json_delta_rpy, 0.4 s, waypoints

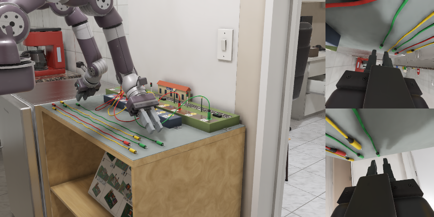R 449 -319 47, -1 -74 -67, 100 -1 0, 21. L 446 238 47, -3 74 -68, -100 -3 1, 21. Base. Camera -167 -1174 408, 58 77 -27, 80 -61 -1

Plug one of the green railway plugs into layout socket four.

{"right": {"position": {"x": -0.7, "y": -22.3, "z": -30.5}, "rotation": {"roll": 0.0, "pitch": -0.2, "yaw": -1.0}}, "left": {"position": {"x": -0.3, "y": 22.3, "z": -31.3}, "rotation": {"roll": 0.3, "pitch": -0.1, "yaw": -0.6}}, "base": {"forward": 0.0, "left": -0.2, "turn_left": 0.0}}
